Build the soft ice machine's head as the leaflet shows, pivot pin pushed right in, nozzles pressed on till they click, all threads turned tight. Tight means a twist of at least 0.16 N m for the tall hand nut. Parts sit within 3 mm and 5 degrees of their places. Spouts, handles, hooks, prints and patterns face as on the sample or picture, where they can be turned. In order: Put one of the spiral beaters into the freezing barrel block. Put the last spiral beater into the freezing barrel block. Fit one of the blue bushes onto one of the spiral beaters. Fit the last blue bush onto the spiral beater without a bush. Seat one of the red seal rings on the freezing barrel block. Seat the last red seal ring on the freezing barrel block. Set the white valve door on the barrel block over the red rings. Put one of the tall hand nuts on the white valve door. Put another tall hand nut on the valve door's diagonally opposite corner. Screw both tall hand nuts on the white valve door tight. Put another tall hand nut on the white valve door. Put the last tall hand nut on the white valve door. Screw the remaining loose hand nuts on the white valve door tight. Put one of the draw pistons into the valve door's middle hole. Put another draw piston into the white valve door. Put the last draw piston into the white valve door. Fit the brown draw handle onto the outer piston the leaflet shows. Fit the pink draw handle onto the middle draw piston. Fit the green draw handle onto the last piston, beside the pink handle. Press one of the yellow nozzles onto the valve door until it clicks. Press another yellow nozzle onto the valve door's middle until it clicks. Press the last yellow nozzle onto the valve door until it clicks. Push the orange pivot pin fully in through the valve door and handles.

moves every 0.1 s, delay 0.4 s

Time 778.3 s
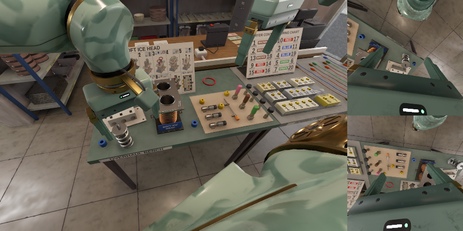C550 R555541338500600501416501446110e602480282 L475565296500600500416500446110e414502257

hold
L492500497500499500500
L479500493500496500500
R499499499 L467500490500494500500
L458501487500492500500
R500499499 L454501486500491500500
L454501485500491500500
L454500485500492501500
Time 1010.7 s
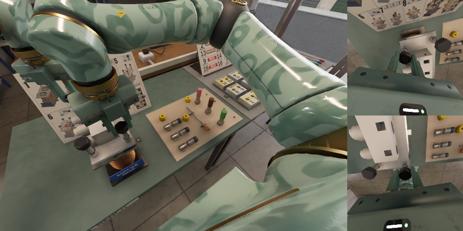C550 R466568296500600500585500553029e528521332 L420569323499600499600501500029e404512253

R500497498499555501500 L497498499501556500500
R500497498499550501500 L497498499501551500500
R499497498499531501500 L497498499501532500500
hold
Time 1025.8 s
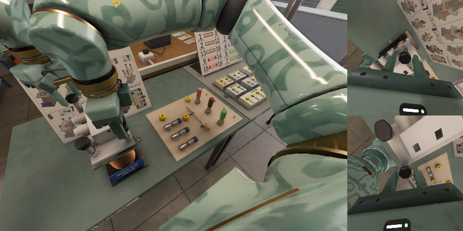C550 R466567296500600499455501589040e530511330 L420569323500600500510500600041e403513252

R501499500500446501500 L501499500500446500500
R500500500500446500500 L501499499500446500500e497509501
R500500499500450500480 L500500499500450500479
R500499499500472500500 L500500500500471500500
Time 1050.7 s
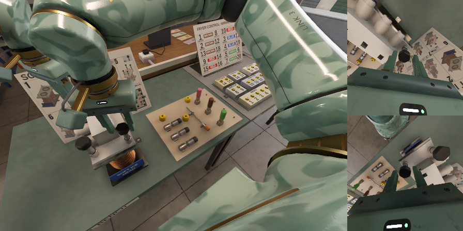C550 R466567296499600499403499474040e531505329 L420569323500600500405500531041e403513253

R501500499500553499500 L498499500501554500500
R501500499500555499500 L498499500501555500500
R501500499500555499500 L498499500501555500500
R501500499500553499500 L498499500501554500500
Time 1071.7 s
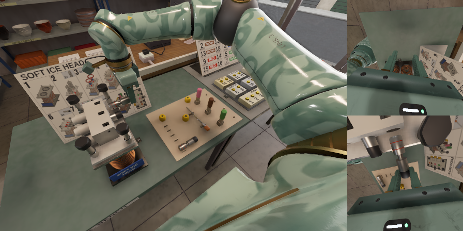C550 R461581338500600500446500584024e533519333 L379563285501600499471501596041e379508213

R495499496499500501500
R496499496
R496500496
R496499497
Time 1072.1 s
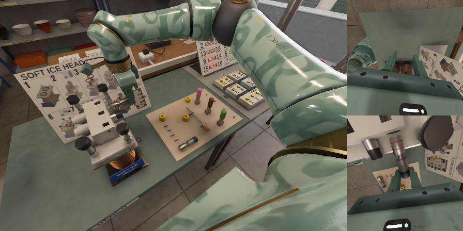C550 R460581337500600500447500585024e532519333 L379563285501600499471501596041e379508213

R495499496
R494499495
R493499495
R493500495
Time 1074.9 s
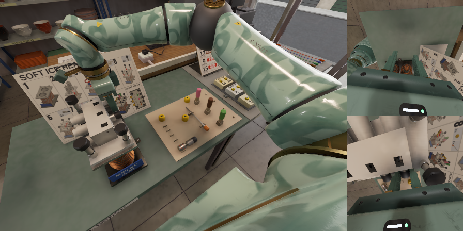C550 R447581329500600499447500585024e518520328 L379563285500600499471501596041e378508213

R497499497500500501500
hold
hold
hold
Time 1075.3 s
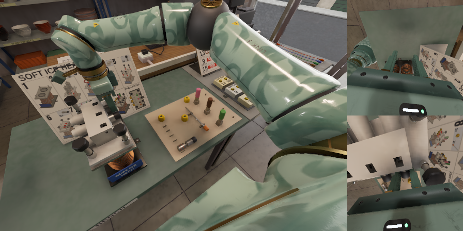C550 R446581329501600500447501585024e516519327 L379563285500600499471501596041e377508213

hold
R499499499500500500500
hold
hold
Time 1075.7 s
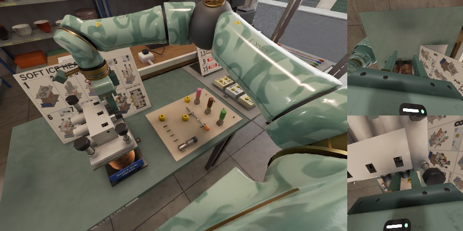C550 R447581329501600500447500585024e518519328 L379563285501600499471501596041e378508213

hold
hold
R500499499
hold
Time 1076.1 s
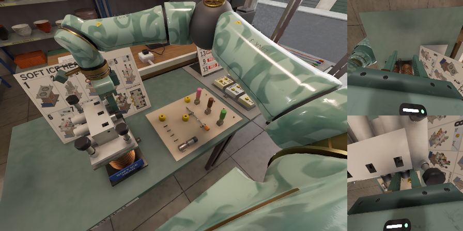C550 R448581329501600500447501585024e519519328 L379563285501600499471501596041e378508213

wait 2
R500499500500500500510
R500499500500500500508
hold
R501500499
R501496499500500501500
R502483500500500502500
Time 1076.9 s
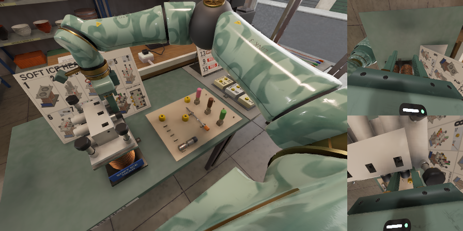C550 R448581329501600500447501584034e519519328 L379563285501600499471501596041e379508213

R508478500
R524496497
R539516495499499500509
R544523495
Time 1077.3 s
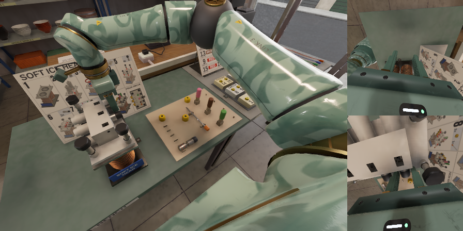C550 R448578329500600500447500585032e520518329 L379563285501600499471501596041e379508213

R546527495500499499500
R545524494500498500500
R543523493
R544524494
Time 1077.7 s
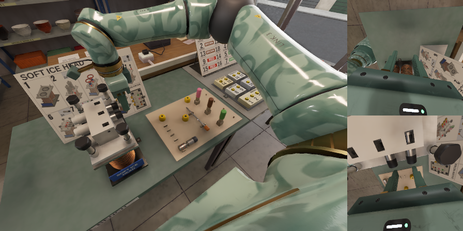C550 R460580328499600500446499584041e530517332 L379563285501600499471501596041e379508213

R543524495499499499500
R544524494499498499500
R543523494
R543523494500499500500
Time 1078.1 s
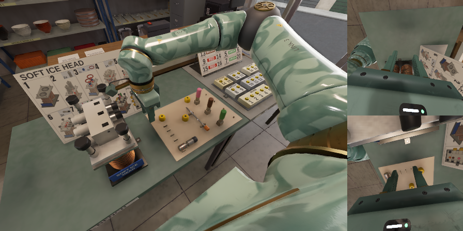C550 R479591325498600500444499583041e548523336 L379563285501600499471501596041e379508213

R543523494500499500500
R543523494500499500500
R540522495500499500500
R531516496500499500500
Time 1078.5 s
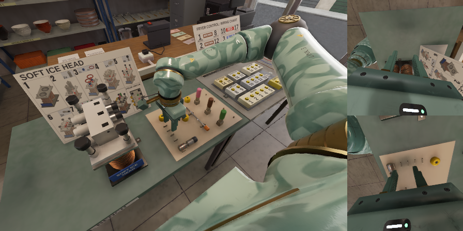C550 R501604323498600500442499582041e571530334 L379563285501600499471501596041e379508213

R520510497
R509505498
hold
hold
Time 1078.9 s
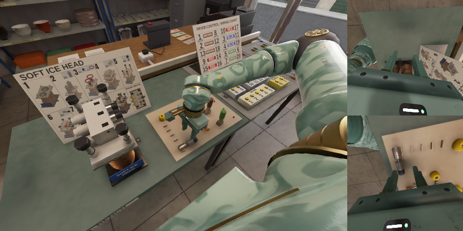C550 R517612321498600500441499581041e584534330 L379563285501600499471501596041e378508213

hold
hold
hold
R499499500
hold
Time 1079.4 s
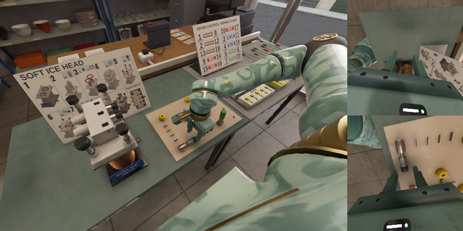C550 R520614320498600500441499581041e589535327 L379563285501600499471501596041e379508213

hold
R504508500500503499500
R507516500500505498500
R506520500500504499500
R502519500
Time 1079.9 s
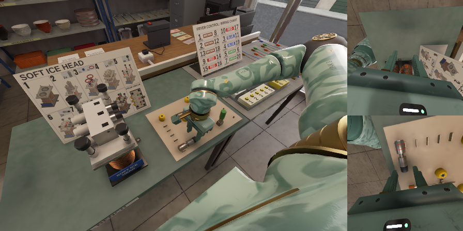C550 R520614320498600500441499581041e589535327 L379563285501600499471501596041e379508213

R501515500
R500510500
hold
hold
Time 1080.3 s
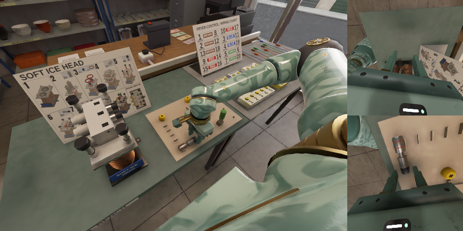C550 R522621320500600500446500584041e588538327 L379563285501600499471501596041e379508213

R500499499500500500460
hold
hold
hold
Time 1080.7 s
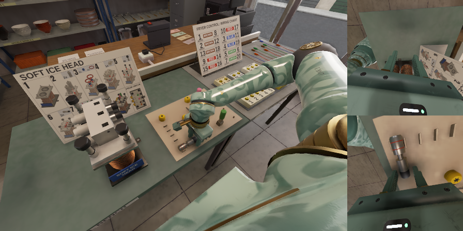C550 R522625321500600500445500584041e587540328 L379563285501600499471501596041e379508213

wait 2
R501488500
R498476500
R487470499
R476468497
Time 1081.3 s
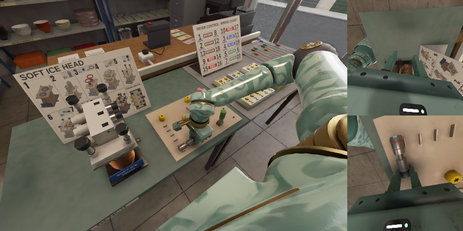C550 R522625320500600500446500584024e587540328 L379563285501600499471501596041e379508213

R470467497e473484512
R469467497e471483511
R469466498501500500500e471483510
R470466497e471483508
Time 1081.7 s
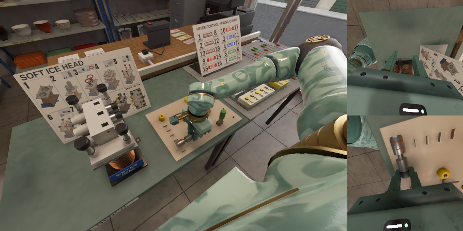C550 R516613320500600500446500584024e584535330 L379563285501600499471501596041e378508213

R470467497e472483506
R469467498e470482504
R469468498
R468469497
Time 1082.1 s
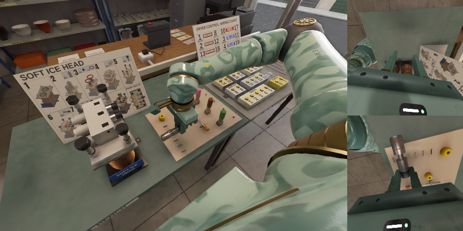C550 R504600319500600500445500584024e574530333 L379563285501600499471501596041e379508213

R465474497
R464481497
R470494497
R481505498
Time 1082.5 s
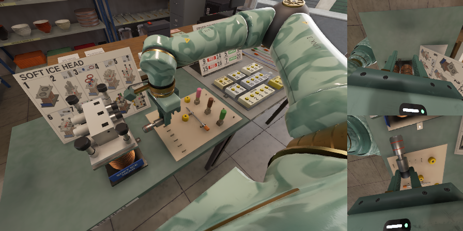C550 R488584318500600500446500584024e558520335 L379563285501600499471501596041e379508213

R491506499
R498502500
hold
hold
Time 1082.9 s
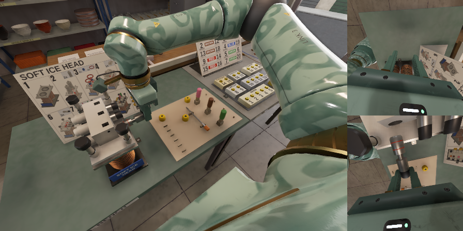C550 R476580317500600500445500584024e547517335 L379563285501600499471501596041e379508213

hold
hold
R499500499
R497500497
R496499496499501501500
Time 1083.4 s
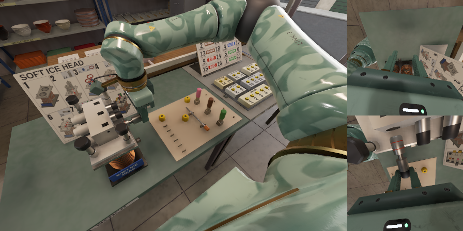C550 R475581317500600500445500584024e544518335 L379563285501600499471501596041e379508213

R496499496
R496499496
R496499496
R496499496
R496499497
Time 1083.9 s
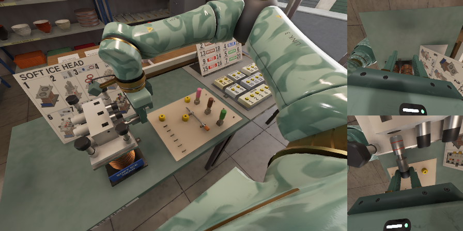C550 R474581316500600500446500584024e543518335 L379563285501600499471501596041e379508213

R495499496
R493499495
R492499494
R492499494
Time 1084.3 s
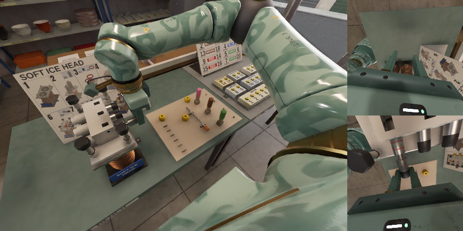C550 R472581315499600499446500584024e541518335 L379563285501600499471501596041e379508213

R492500494
R491500494
R491499494
R492499494
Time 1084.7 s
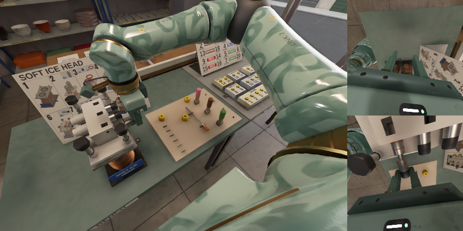C550 R470581314500600500447500585024e538518334 L379563285501600499471501596041e378508213

R492499494
R491500494
R491500494
R492499494
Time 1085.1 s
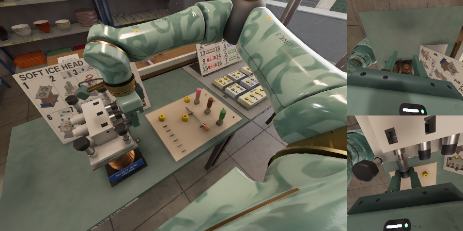C550 R468581312500600499446500584024e536518334 L379563285501600499471501596041e378508213

R492499494
R492499494
R491500494
R491500494
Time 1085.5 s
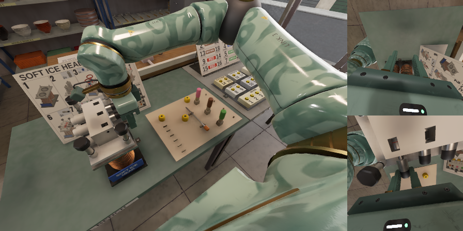C550 R466581311500600499447500584024e534518333 L379563285501600499471501596041e378508213

R492499494
R492499494
R491500494
R491500494
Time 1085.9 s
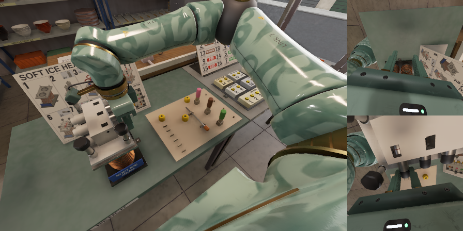C550 R464581310500600499446500584024e531518333 L379563285501600499471501596041e378508213

R492499494
R492499494
R491500494
R489500493
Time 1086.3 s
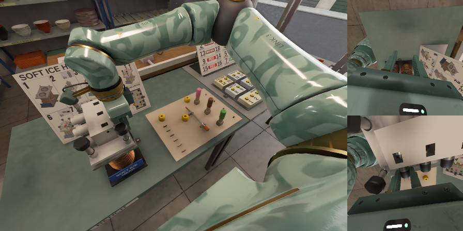C550 R462581308500600499446500584024e529518332 L379563285501600499471501596041e378508213

R488500491
R486500490
R497499498500500500500 B500500500
R497499498500500501500
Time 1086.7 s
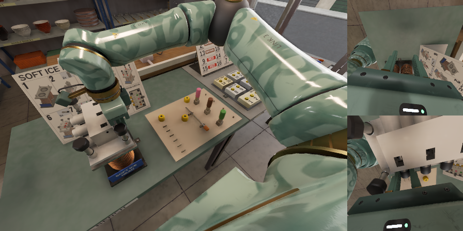C550 R460581307500600499446501584024e526518331 L379563285500600499471501596041e378508213

hold
R496499497
hold
hold
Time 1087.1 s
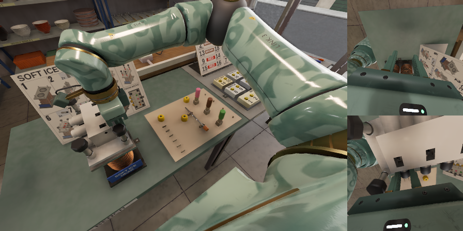C550 R461581308501600500446501584024e528518332 L379563285501600499471501596041e378508213

R499499499500500500500
hold
hold
hold
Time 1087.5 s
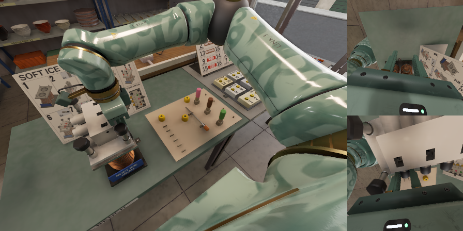C550 R460581308501600500446501584024e527518331 L379563285501600499471501596041e378508213

R500499499
hold
hold
hold
hold
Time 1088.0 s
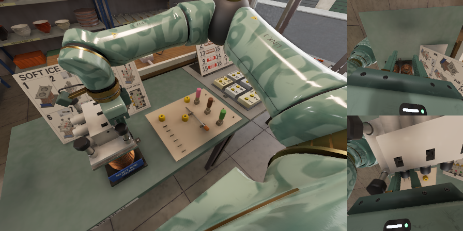C550 R461581308501600500446501584024e528518332 L379563285501600499471501596041e379508213

R500499500500500500510
R500499500500500500508
hold
R501500499
R501494500500500502500
R502480500
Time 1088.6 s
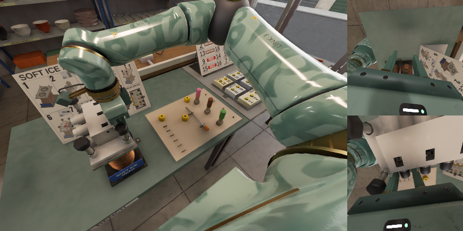C550 R461581308501600500446501584034e528518332 L379563285501600499471501596041e379508213

R511478506500502500500
R527493518500507497500
R539507526501510495509
R543511529501511494500
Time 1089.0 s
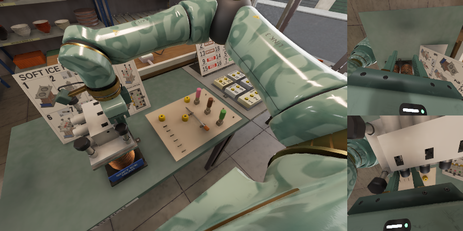C550 R461579308500600500446500584032e528518332 L379563285501600499471501596041e379508213

R543511529501512494500
R543510528501512494500
R543510528501512494500
R543511529501512493500
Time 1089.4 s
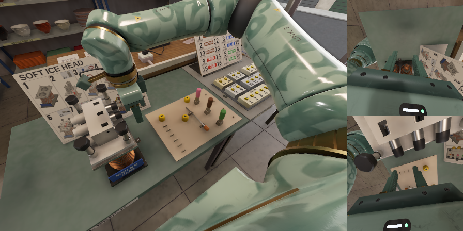C550 R474577316505600500456502590041e539515333 L379563285501600499471501596041e379508213

R542511528502511493500
R542510528502511494500
R543510529501512494500
R543511529501512494500
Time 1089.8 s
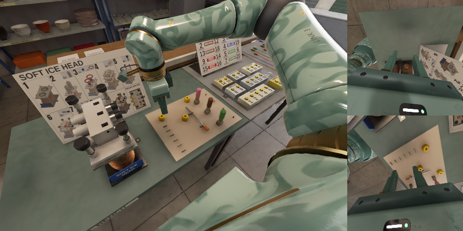C550 R493582329513599499474504596041e555516335 L379563285501600499471501596041e379508213

R543511529502512493500
R542510529502511493500
R542510528501511494500
R542510528501512494500
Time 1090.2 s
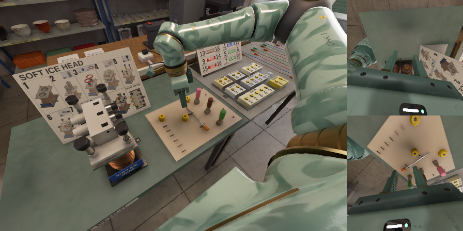C550 R514588343523597497494504600041e571519333 L379563285501600499471501596041e379508213

R538509525502510494500
R528507519502507495500
R517504512501505497500
R508501505
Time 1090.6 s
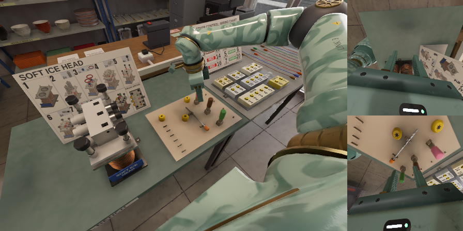C550 R531592354530595494510503599041e578521331 L379563285501600499471501596041e379508213

hold
hold
hold
R502504498501506499500
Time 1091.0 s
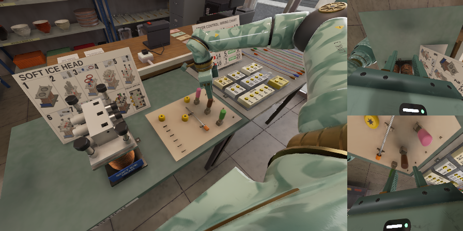C550 R542595361535593492520501598041e581522330 L379563285501600499471501596041e379508213

R505510497501512499500
R505514497500511499500
R503517498500508499500
R501518499
R501519499
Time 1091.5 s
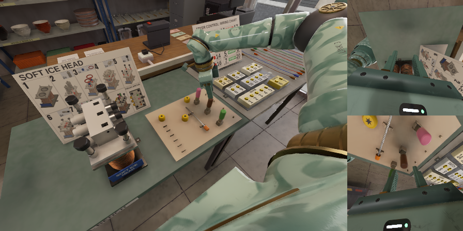C550 R543596361535593490526500596041e582524330 L379563285501600499471501596041e379508213

R500515499
R500510500
R500504500
hold
